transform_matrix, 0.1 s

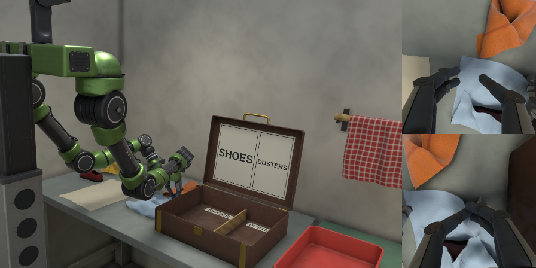R 646 -63 836, 12 0 -99, 0 -100 0, 0, tips 0 -6 143, 12 3 144, -12 7 145. L 661 73 843, 11 0 -99, 0 -100 0, 33, tips 0 26 146, 12 -24 147, -12 -23 147. Base. Camera -602 -1075 1532, 80 56 -23, 58 -81 5
right matrix: 0.993 0.001 0.116 0.646 0.001 -1.000 0.002 -0.063 0.116 -0.002 -0.993 0.836; gripper: 0.000; thumb: 0.000 -0.006 0.143; index: 0.012 0.003 0.144; middle: -0.012 0.007 0.145
left matrix: 0.994 0.003 0.112 0.661 0.002 -1.000 0.004 0.073 0.112 -0.004 -0.994 0.843; gripper: 0.033; thumb: 0.000 0.026 0.146; index: 0.012 -0.024 0.147; middle: -0.012 -0.023 0.147
base: 0.000 0.000 0.000

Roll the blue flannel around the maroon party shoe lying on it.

right matrix: 0.997 0.001 0.079 0.650 0.001 -1.000 0.003 -0.063 0.079 -0.003 -0.997 0.827; thumb: 0.000 0.001 0.140; index: 0.012 -0.001 0.143; middle: -0.012 0.001 0.143
left matrix: 0.997 0.002 0.075 0.665 0.002 -1.000 0.005 0.070 0.075 -0.005 -0.997 0.840; gripper: 0.038; thumb: 0.000 0.029 0.146; index: 0.012 -0.027 0.147; middle: -0.012 -0.027 0.146
